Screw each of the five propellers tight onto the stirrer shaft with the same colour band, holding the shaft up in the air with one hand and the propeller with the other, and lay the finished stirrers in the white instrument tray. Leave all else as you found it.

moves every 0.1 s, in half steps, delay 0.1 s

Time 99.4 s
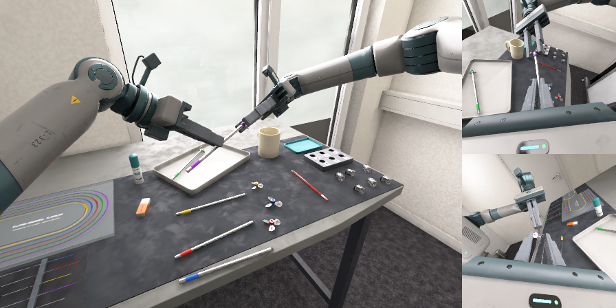C528 R505552388436521426463575554031e610507386 L491556372569558543567469433007e419546268

R500496496404530393500
R500496496430522422500
R500496496459512454500
hold
R501496497493502495500
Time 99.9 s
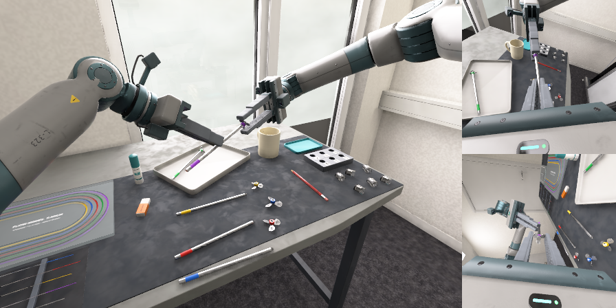C528 R505552388436522426526596505031e606501386 L491556372569558543567469433007e419546268

hold
hold
R500496496498500501517
R498496496
hold
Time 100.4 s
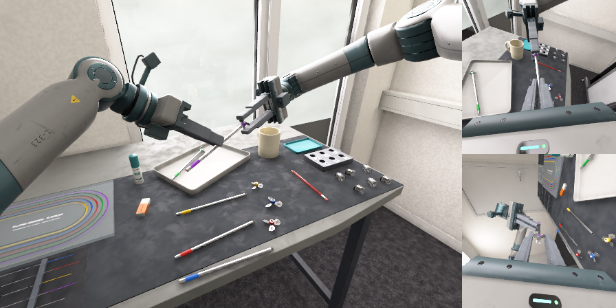C528 R505552388436521426529596502042e606500386 L491556372569558543567469433007e419546268

hold
R501498497506498506500
R501498497531490535500
R501498497558482568500
R501498497582474594500e508538502
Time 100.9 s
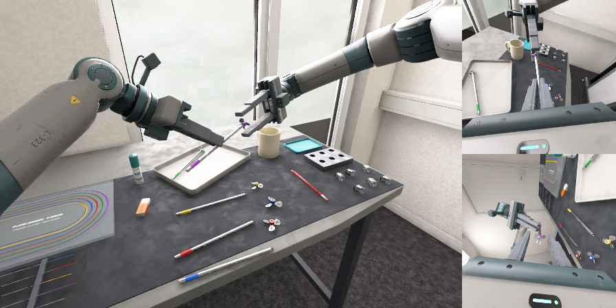C528 R505551388437521425525597506048e606501386 L491556372569558543567470433007e419546268

R501498497593470606500
R501498497597468613500
R501498497600466614500
R500498496600466614500e502540499
R500498496600466614500
